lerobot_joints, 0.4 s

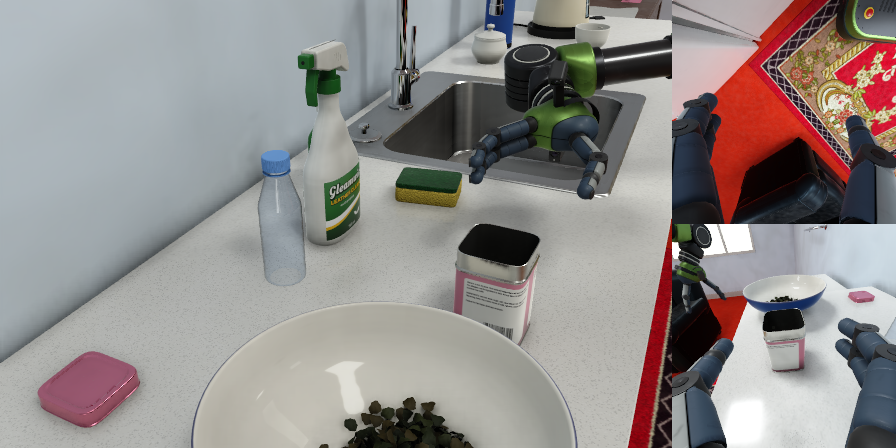R joints 21 -10 92 79 -101 -3, 483 -129 146, 73 65 -20, 67 -75 0, 107, tips 0 -63 145, 12 62 146, -12 62 146. L joints 18 38 38 -12 -114 -19, 568 399 38, 0 0 -100, -100 0 0, 126, tips 0 75 145, 12 -74 147, -12 -74 147. Torso joints 816. Camera 879 461 470, -24 -84 -49, -96 29 -4
{"right_j1.pos": 20.6, "right_j2.pos": -10.3, "right_j3.pos": 92.2, "right_j4.pos": 79.0, "right_j5.pos": -101.3, "right_j6.pos": -2.9, "right_grip.pos": 85, "right_thumb_x.pos": 0.0, "right_thumb_y.pos": -62.7, "right_thumb_z.pos": 145.3, "right_index_x.pos": 11.5, "right_index_y.pos": 62.0, "right_index_z.pos": 146.2, "right_middle_x.pos": -11.5, "right_middle_y.pos": 61.8, "right_middle_z.pos": 146.4, "left_j1.pos": 17.7, "left_j2.pos": 38.2, "left_j3.pos": 37.7, "left_j4.pos": -12.3, "left_j5.pos": -114.0, "left_j6.pos": -18.9, "left_grip.pos": 100, "left_thumb_x.pos": 0.0, "left_thumb_y.pos": 75.2, "left_thumb_z.pos": 145.4, "left_index_x.pos": 11.5, "left_index_y.pos": -74.1, "left_index_z.pos": 146.5, "left_middle_x.pos": -11.5, "left_middle_y.pos": -74.1, "left_middle_z.pos": 146.5, "t1.pos": 815.8}

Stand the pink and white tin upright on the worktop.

{"done": true}
